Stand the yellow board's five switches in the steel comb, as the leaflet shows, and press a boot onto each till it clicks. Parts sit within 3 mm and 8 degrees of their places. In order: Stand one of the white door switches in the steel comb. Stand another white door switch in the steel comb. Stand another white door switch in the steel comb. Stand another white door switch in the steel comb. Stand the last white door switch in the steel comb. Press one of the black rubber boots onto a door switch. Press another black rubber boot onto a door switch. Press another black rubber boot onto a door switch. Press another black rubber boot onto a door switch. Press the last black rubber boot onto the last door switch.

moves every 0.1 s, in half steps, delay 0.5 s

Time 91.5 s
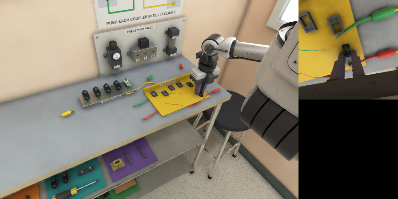C544 R556644403500600500591500541015e622568344

R500486500
hold
hold
hold
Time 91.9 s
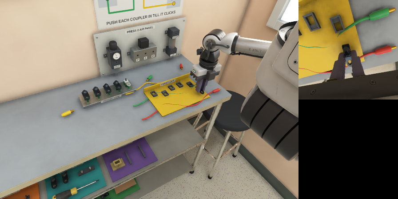C544 R556638403500600500591500541014e623566344

R474486504
R443470507500498500500
R409456509e455488559
R386454509500496500500e438490573
R367460511500496500500e422494582
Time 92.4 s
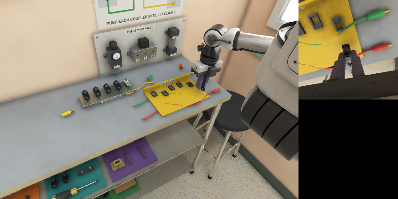C544 R556635403500600500591500541014e623563344

R359470511500494500500
R355482512500494500500
R353490511501494502500
R353500511502494501500
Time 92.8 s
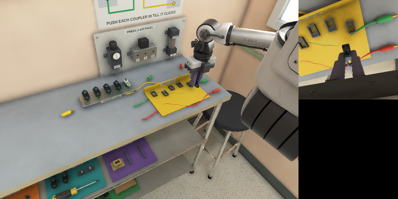C544 R546630404500600500591500542014e618562351

R355506512502494501500
R366514511500494500500
R380522509e390516531
R412532506501498502500e417524517
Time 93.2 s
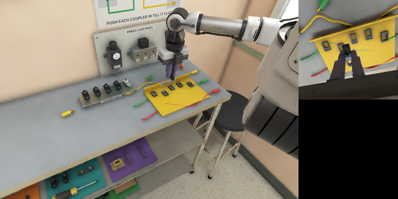C544 R521624406500600500589500545014e599560368

R445536506
R476526505
R492512502
hold
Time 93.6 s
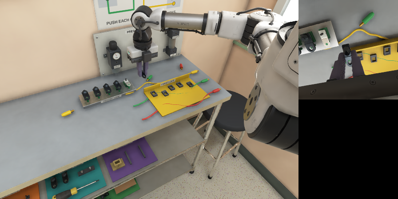C544 R492624408500600500587500548014e574560379

hold
hold
R500510500
R500520500
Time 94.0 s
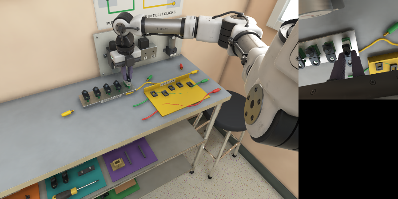C544 R476630408500600500587500550014e562564382

R500522500
R500518500
R500516500
R500514500
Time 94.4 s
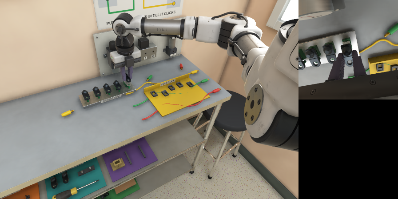C544 R475630409499600500587500550019e562564382

R500508500
hold
R500500500
hold
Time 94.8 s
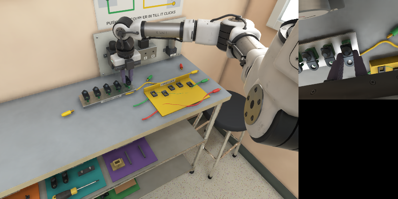C544 R475634409499600500587501550022e561566381

hold
R500512500
R500522500
R500530500
R500536500499500498500
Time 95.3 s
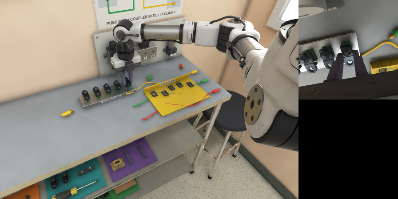C544 R475636409499600500587500550022e561567381

hold
R500532500
R500518500
R500504500
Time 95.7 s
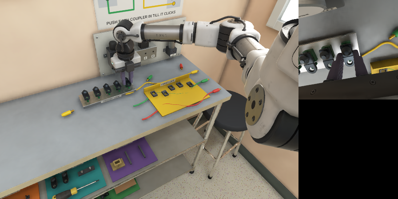C544 R475636409499600501587500550023e561567381

R500502500
hold
hold
R500502500500500500510
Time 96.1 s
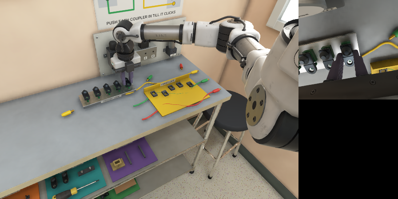C544 R475636409499600501587500550023e561567381

R500502500500500500507
hold
hold
hold
